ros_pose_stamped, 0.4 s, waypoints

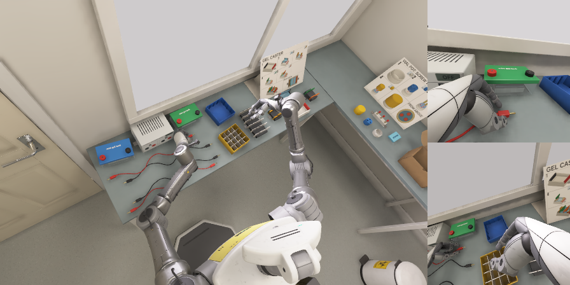R 556 -463 1025, -1 72 -70, 83 -39 -41, 10, tips 15 32 134, 16 69 135, 7 47 80, -11 43 72. L 692 -183 802, 10 -63 -77, -99 -16 0, 10, tips 15 -32 134, 17 -69 135, 7 -47 81, -11 -44 71. Base. Camera 238 218 2029, 25 -37 -89, -54 -82 18
right_pose: {position: {x: 0.5564, y: -0.4626, z: 1.0250}, orientation: {x: -0.814, y: -0.431, z: -0.178, w: 0.345}}
right_gripper: {position: 0.0097}
right_thumb: {thumb_x: 0.0155, thumb_y: 0.0320, thumb_z: 0.1345}
right_index: {index_x: 0.0164, index_y: 0.0685, index_z: 0.1353}
right_middle: {middle_x: 0.0069, middle_y: 0.0474, middle_z: 0.0802}
right_ring: {ring_x: -0.0108, ring_y: 0.0434, ring_z: 0.0716}
left_pose: {position: {x: 0.6916, y: -0.1829, z: 0.8024}, orientation: {x: 0.716, y: -0.609, z: 0.259, w: 0.222}}
left_gripper: {position: 0.0098}
left_thumb: {thumb_x: 0.0155, thumb_y: -0.0318, thumb_z: 0.1340}
left_index: {index_x: 0.0168, index_y: -0.0688, index_z: 0.1354}
left_middle: {middle_x: 0.0068, middle_y: -0.0470, middle_z: 0.0807}
left_ring: {ring_x: -0.0108, ring_y: -0.0437, ring_z: 0.0715}
base: {forward: 0.0000, left: 0.0000, turn_left: 0.000}

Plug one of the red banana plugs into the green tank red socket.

right_pose: {position: {x: 0.5562, y: -0.4627, z: 1.0248}, orientation: {x: -0.814, y: -0.431, z: -0.178, w: 0.345}}
right_thumb: {thumb_x: 0.0149, thumb_y: 0.0320, thumb_z: 0.1344}
right_index: {index_x: 0.0157, index_y: 0.0695, index_z: 0.1355}
right_middle: {middle_x: 0.0067, middle_y: 0.0479, middle_z: 0.0802}
right_ring: {ring_x: -0.0108, ring_y: 0.0430, ring_z: 0.0718}
left_pose: {position: {x: 0.6905, y: -0.1845, z: 0.7944}, orientation: {x: 0.714, y: -0.610, z: 0.263, w: 0.220}}
left_gripper: {position: 0.0102}
left_thumb: {thumb_x: 0.0152, thumb_y: -0.0310, thumb_z: 0.1338}
left_index: {index_x: 0.0165, index_y: -0.0688, index_z: 0.1357}
left_middle: {middle_x: 0.0067, middle_y: -0.0478, middle_z: 0.0805}
left_ring: {ring_x: -0.0101, ring_y: -0.0437, ring_z: 0.0715}
base: {forward: 0.0004, left: -0.0001, turn_left: 0.000}
